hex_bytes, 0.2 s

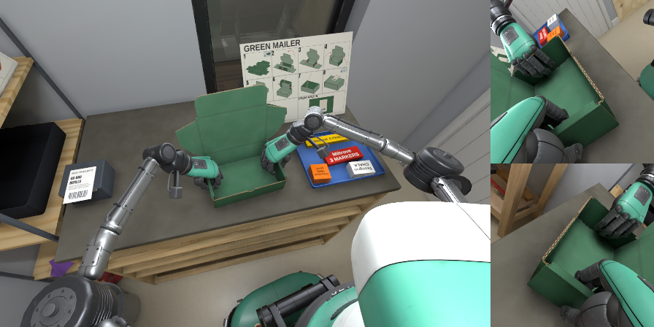R 111 655 408, 4 100 2, -94 5 -33, 4, tips 18 41 124, 26 59 125, 4 60 123, -12 60 119, -27 61 109. L -112 648 335, -4 100 -1, -95 -4 -32, 4, tips 16 -40 123, 22 -58 125, 5 -59 124, -12 -60 120, -27 -60 109. Base. Camera 679, 1 84 55, 100 -1 0

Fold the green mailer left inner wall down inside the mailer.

800800800800800800FFF7F27BD82980F86283A7FF808810800800800800800800800800800800800800FFF7ED8568418097CB8267FC7E3810800800800800800800800800800
